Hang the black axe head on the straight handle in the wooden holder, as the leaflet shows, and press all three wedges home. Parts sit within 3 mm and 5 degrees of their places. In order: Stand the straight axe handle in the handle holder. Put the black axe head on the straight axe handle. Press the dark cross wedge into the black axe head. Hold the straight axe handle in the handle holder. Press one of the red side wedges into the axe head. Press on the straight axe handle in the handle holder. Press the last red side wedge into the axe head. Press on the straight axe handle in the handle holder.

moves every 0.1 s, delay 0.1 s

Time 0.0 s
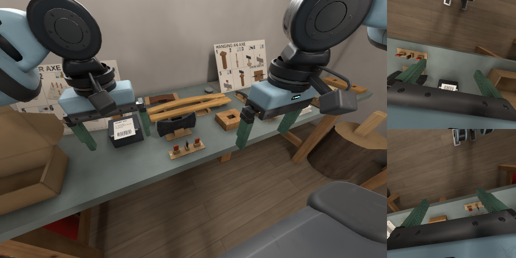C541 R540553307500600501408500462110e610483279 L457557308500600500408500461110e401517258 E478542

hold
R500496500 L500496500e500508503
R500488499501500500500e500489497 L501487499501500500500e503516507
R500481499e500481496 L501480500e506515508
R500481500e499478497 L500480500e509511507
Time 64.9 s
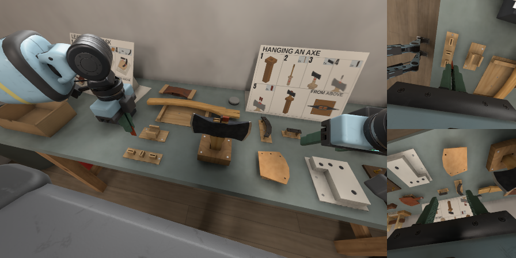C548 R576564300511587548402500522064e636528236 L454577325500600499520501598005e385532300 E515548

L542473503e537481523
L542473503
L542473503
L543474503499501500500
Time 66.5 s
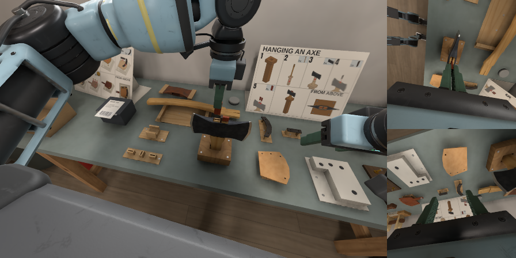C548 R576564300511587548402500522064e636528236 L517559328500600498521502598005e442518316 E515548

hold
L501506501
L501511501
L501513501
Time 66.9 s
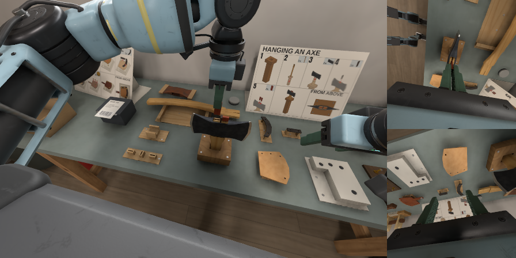C548 R576564300511587548402500522064e636528236 L517561328500600498521502598005e442519316 E515548

L501511501
L501510500
L501509499
L501506500
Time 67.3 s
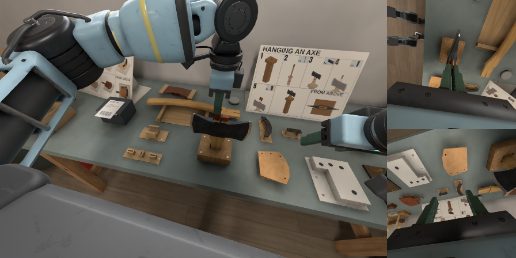C548 R576564300511587548402500522064e636528236 L517565328500600498521502598005e442522317 E515548

L500502500
L500500500
hold
L500501500
L500506500
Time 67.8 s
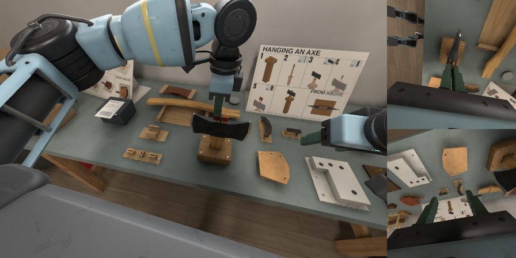C548 R576564300511587548402500522064e636528236 L517566328500600498521502598005e442522317 E515548

L500511500
L500513500
L500512500
L500510500
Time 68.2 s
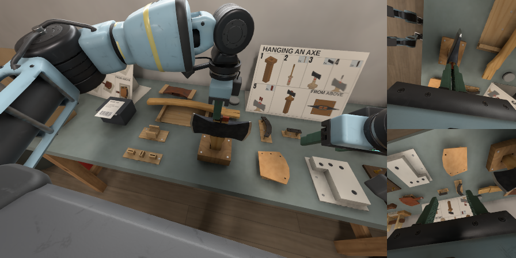C548 R576564300511587548402500522064e636528236 L517571328500600498521502598005e442525318 E515548

L500508500e500500500
L500511500
L500514500
L500515500
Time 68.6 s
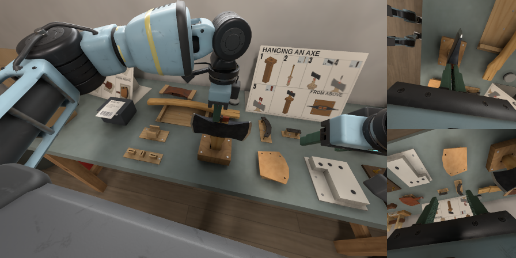C548 R576565300511587548402500522064e636528236 L517573329501600499521501598005e441525318 E515548

hold
hold
L500507500
L500501500499500501510
L500500501
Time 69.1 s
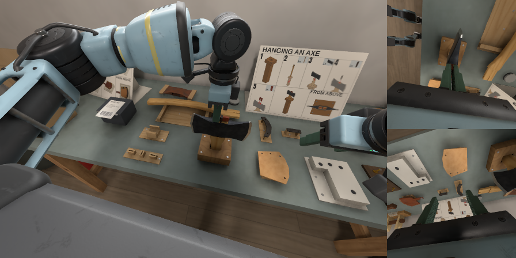C548 R576564300511587548402500522064e636528236 L517572328500600498521501598009e441525318 E515548

hold
L500500500
L500497499
L500484500
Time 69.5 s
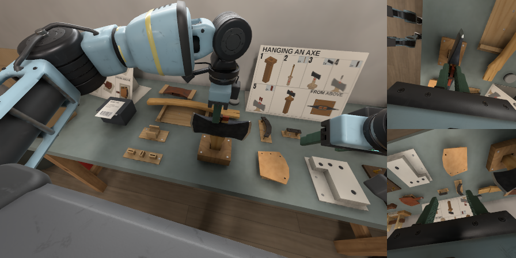C548 R576564300511587548402500522064e636528236 L517572328500600498521502598015e442525318 E515548

L500469500500500500512
L496458497
L489454495500500500539e493474494
L481454492e484472492
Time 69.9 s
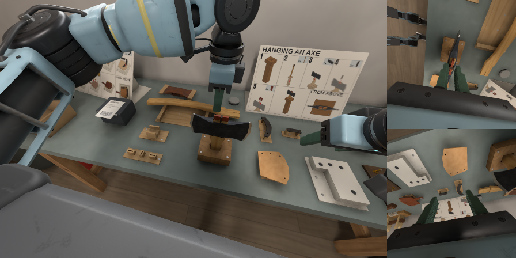C548 R576564300511587548402500522064e636528236 L515556327500600498520502598015e441517316 E515548

L476457489500500500540e481469490
L478466490500500501540e482474490
L484474493500500501536e488479491
L493488497e493488494
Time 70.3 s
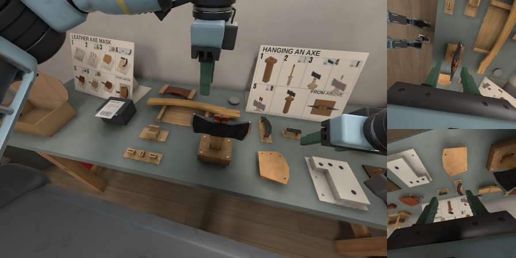C548 R576564300511587548402500522064e636528236 L506540323500600499521501598059e433505312 E515548

L498498499
L500500500
hold
hold
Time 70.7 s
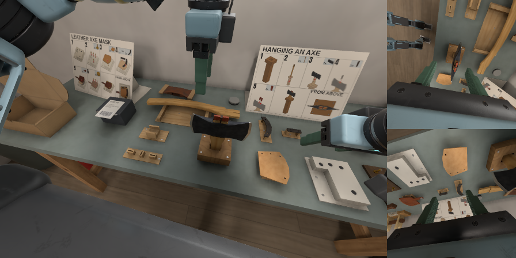C548 R576564300511587548402500522064e636528236 L506539323499600498521502598066e433504311 E515548

hold
hold
hold
hold
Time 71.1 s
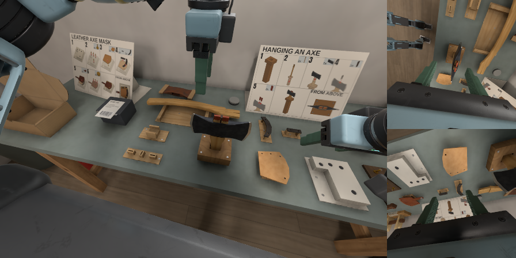C548 R576564300511587548402500522064e636528236 L506539323499600498521502598066e433504311 E515548

hold
hold
hold
hold
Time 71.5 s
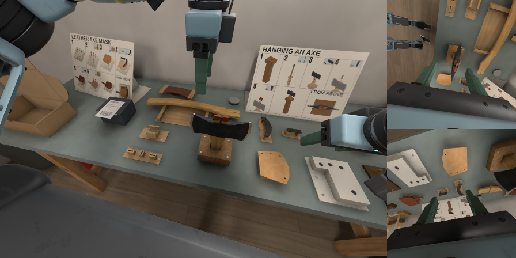C548 R576564300511587548402500522064e636528236 L506539323499600498521502598066e433504311 E515548

hold
hold
hold
hold
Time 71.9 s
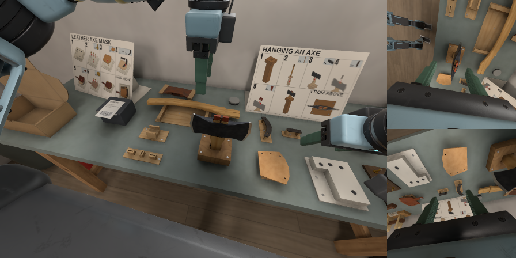C548 R576564300511587548402500522064e636528236 L506539323499600498521502598066e433504311 E515548

done
